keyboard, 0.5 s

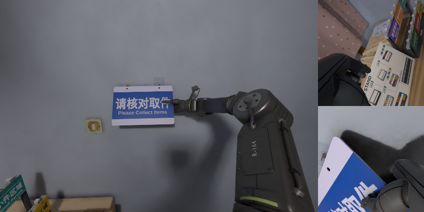R 18 209 697, -99 -12 -4, -8 40 91, 0, tips 13 35 103, 18 44 105, 5 43 103, -10 40 101, -22 39 91. L -437 292 -255, 0 100 -1, 77 0 -64, 81, tips 13 10 103, 18 -89 104, 3 -90 105, -11 -90 102, -24 -88 86. Base. Head -50 18. Camera 873, -1 31 95, 100 2 0

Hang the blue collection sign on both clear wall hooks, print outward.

R> f8 w5
